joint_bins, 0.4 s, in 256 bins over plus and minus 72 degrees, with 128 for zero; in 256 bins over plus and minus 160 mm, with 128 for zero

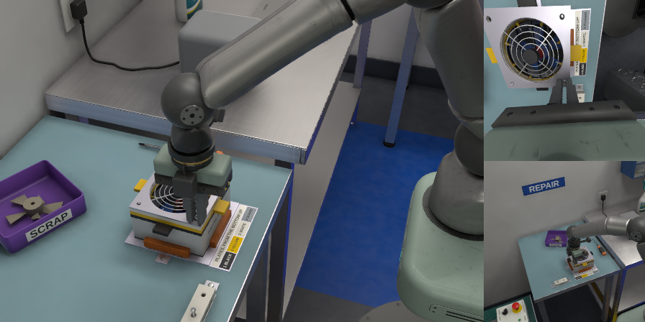R joints -34 25 -2 98 1 58 119, 477 275 895, 0 0 -100, -100 -4 0, 7. Torso joints 398. Base. Camera 191 894 1586, 24 -72 -65, -95 -32 0

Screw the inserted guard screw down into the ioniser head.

121 128 119 129 132 128 169 0 128 128 128 128
